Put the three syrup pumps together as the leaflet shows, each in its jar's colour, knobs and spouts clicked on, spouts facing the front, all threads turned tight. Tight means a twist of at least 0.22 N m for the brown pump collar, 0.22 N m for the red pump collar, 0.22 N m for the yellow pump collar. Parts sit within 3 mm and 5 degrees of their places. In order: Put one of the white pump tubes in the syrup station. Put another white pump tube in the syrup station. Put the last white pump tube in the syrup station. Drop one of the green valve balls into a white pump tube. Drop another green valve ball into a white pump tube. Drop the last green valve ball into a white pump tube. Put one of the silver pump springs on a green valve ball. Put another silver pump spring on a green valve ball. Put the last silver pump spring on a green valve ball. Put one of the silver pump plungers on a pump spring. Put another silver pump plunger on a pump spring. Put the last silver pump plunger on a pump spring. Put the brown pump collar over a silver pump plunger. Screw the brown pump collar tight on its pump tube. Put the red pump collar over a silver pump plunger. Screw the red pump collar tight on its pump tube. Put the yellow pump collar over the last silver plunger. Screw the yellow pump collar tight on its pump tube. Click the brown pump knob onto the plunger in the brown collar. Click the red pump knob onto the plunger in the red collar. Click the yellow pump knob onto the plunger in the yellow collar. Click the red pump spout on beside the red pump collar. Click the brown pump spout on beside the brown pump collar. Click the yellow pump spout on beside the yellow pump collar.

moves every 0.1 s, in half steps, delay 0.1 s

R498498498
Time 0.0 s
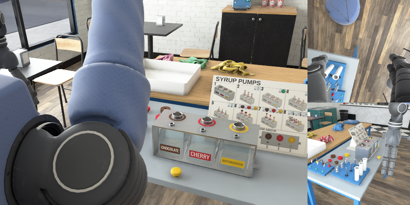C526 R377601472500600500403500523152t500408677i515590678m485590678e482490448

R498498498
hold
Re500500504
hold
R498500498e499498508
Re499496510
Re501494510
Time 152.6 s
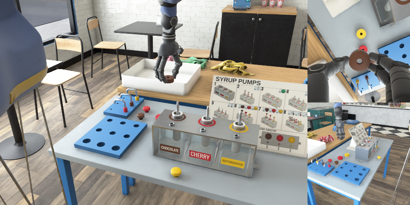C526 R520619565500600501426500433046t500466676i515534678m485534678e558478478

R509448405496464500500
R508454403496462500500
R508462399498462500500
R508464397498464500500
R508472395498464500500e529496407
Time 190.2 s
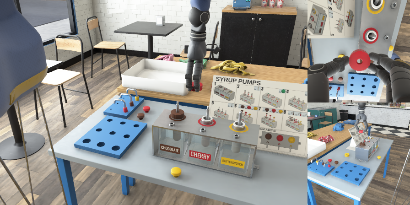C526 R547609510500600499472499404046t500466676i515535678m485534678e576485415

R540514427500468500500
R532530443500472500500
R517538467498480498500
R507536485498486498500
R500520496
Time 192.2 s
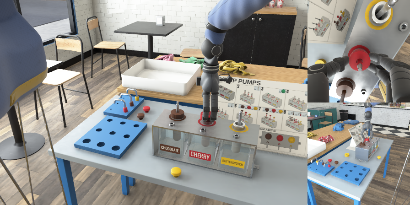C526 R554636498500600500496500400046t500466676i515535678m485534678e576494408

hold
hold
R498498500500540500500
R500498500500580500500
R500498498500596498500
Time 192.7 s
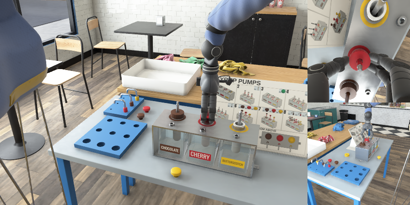C526 R554636498500600500468500405046t500466676i515535678m485534678e576495408

R500498498500596498500
R500498498502596498500e500502498
R500498498502596500500
R500498498500596500500
R498498496500596498500
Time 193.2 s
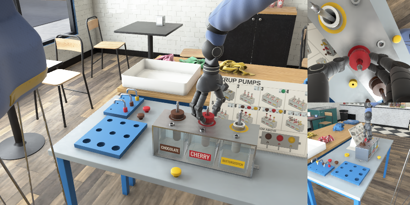C526 R555636498500600500406500466046t500466676i515535678m485534677e576496407

R498498496500596498500e500502500
R498498496500596498500
R498498496500596498500
R498498496500596500500
R496498496500596500500e500502500
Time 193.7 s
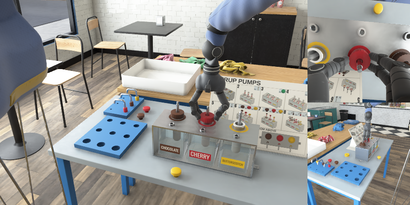C526 R555636497500600500415500553046t500466676i515535678m485534677e576496406

R496498496500594498500
R496498496500594498500
R496498496500596498500
R494498498500596498500e500502504
R494498498500596500500
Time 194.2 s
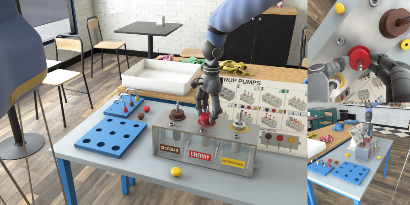C526 R555636497500600500488500599046t500466676i515535678m485534677e576497405

R494498498500596500500
R494498498500594500500e500500504
R494498498498594500500
R494498500498596500500
R494498500500590500500
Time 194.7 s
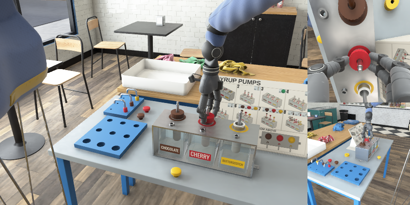C526 R554636497500600500570500572046t500466676i515534678m485534677e576497405

R496498500500556500500
R496498498500520500500
hold
hold
R496498500498498500500t500515496i500488497m500488497
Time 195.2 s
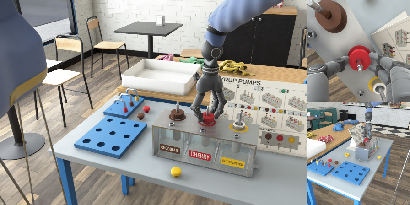C526 R554636497500600501585499552046t500466676i515535678m485534677e576498405

Rt500505499i500496499m500496499
R496498498500496500500t500499500i500501500m500501500
R496498498500494500500t500498500i500502500m500502500
R498498498500488500500t500497500i500503500m500503500
R498498498500478500500t500496500i500503500m500503500
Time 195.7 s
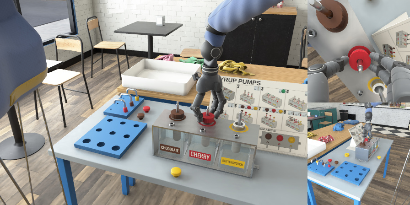C526 R554636497500600500583500556051t500463676i515537678m485537678e576498405

R498498498500454500500m500503500
R498496498500430502500t500497500m500502500e500496504
R500496498500416502500
R500496500500410500500
R500496498500406500500t500499500
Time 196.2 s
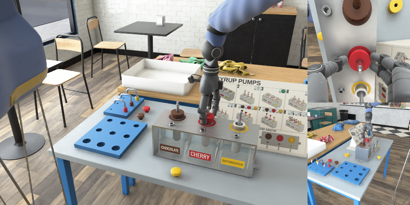C526 R554636497500600500533500594058t500459676i515539678m485539678e576497405

R500496500500406500500e500498504
R500496498500406500500
R498496500500406500500
R498498500500406500500
R500496502500406500500e501496508
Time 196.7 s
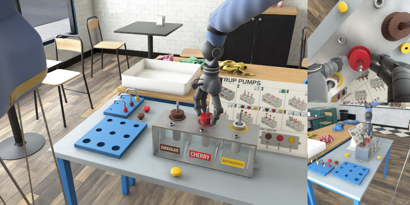C526 R555636497500600500448500585058t500459676i515539678m485540678e576497406

R500496500500406500500
R498496500500408500500
R498498498500406500500
R498496500500406500500e500496506
R498496500500404500500
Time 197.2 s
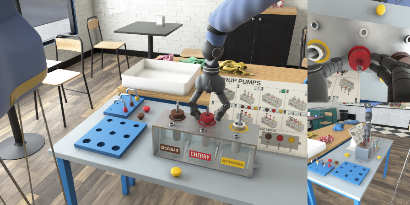C526 R555636497500600500401500514058t500459676i515539678m485540678e576496406

R496496502500402500500
R496498500500402502500
R496496500500402502500e500496506
R496496498500402500500
R496496500500402500500
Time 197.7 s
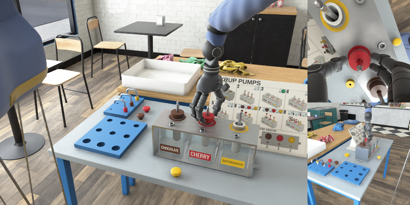C526 R555636498500600500429500429058t500459676i515539678m485540678e576495407

R496498498500402500500
R496496498502402500500
R496496496500402500500e500496504
R496496496500402500500
R494496500500402500500
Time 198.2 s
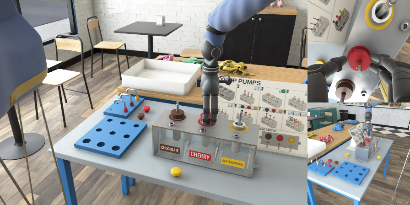C526 R554636498500600500513500401058t500459676i515539678m485540678e576494408

R494498498500402500500
R496496498500402500500e500496504
R498496496500406502500
R496496496500406502500
R496498496500406500500
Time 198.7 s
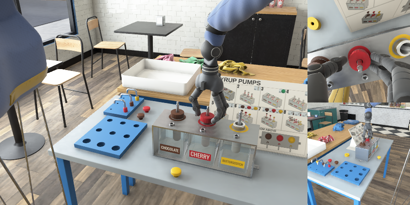C526 R554636497500600500586500449058t500459676i515539678m485540678e576494408

R498496496500408500500e502492502
R498496496500434500500
R498496500500472500500
R498498498500494500500
hold
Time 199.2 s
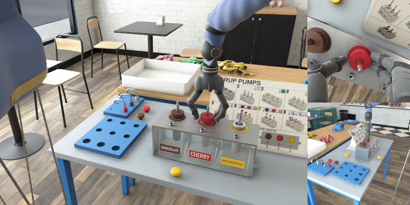C526 R554636497500600500600500494058t500459676i515539678m485540678e576493408

Rt500501500i500499500m500499500
R496496498500502500500t500505500i500496500m500496500
hold
R498496500500504500500t500505500i500496500m500496500
Rt500505500i500501500m500496500
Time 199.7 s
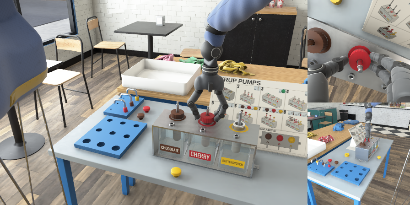C526 R554636497500600500600500493050t500463676i515537678m485536678e576493408

R496496498500510500500t500499500i500501500m500496500
R496496498500518500500t500504499i500496500m500497500
R498498498500538500500t500512497i500490498m500491498
R498498500500562498500t500519495i500485497m500486497
R496498500500580498500t500519495i500486497m500485497
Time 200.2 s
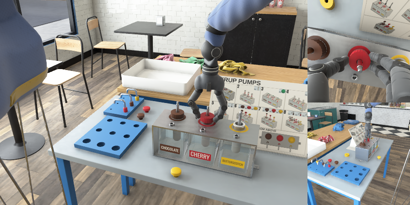C526 R554636497500600500593500464046t500466676i515535678m485534678e576494408

R498496500500590500500t500520495i500485497m500485497
R498496500500594500500m500484496e500502502
R498498500500594498500t500519494
R498498500500594498500
R498496500502594498500
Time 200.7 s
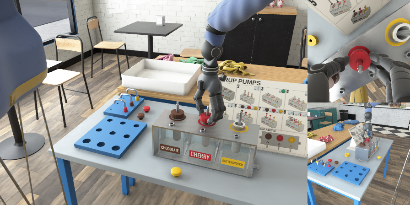C526 R554636498500600500534500406046t500466676i515535678m485534678e576495408

R498498498500594500500e500500502
R500498498500594500500
R498498498500594498500
R498496498500594498500
R498498498500594500500
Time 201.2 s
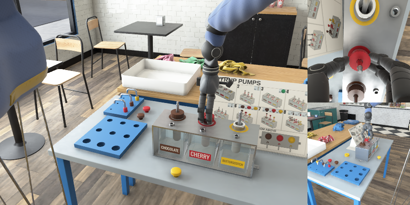C526 R555636498500600500449500414046t500466676i515535678m485534678e576495407

R498498498500594500500e500502502
R498496498500596500500
R498498498500594498500
R498498498500594498500
R498498498500594500500e500500502
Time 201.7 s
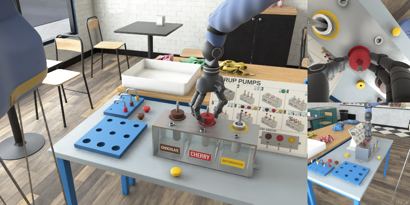C526 R555637497500600500401500485046t500466676i515535678m485534678e576496407

R498498498500594500500
R498498498500594498500
R498498496500596498500
R496498498502596500500
R496498498502594500500e500502498
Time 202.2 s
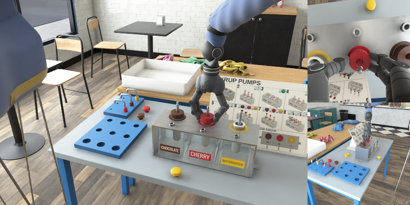C526 R555637497500600500426500567046t500466676i515534678m485534678e576497405

R496496498500594500500
R496496498500594498500
R496498498500594498500
R496498498500594500500e500498504
R496498498500594500500
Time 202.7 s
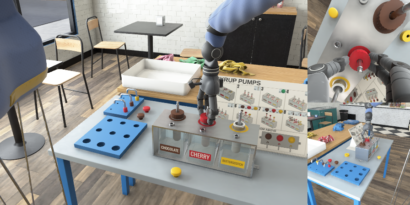C526 R554637497500600500505500600046t500466676i515534678m485534678e576497405

R496498498500594500500
R496498498500594500500
R496498500500594500500
R496498500500592500500
R496496500500564500500
